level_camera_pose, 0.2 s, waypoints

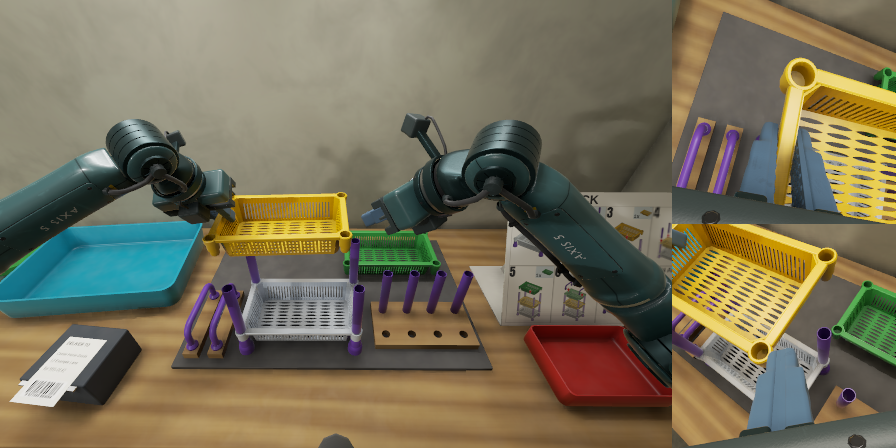R 56 258 371, -51 69 52, 71 0 70, 0. L -213 308 447, 11 83 54, 99 -15 3, 12. Base. Head 0 36. Camera 1351, 0 59 81, 100 0 0
R514565343449569552571500570000 L447577362511583554599485503012 B500500500 E500500

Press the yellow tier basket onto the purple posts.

L452578353513583554599484501000
